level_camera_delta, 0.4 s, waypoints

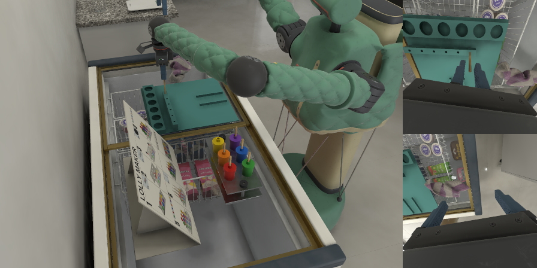R -189 633 1605, 0 100 0, -32 0 95, 110. L -160 773 1230, 0 100 0, -7 0 100, 22. Base. Camera 906, 0 67 74, 100 0 0

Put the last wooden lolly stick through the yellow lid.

R500500500500500500500 L501501501501500500500 B500499500
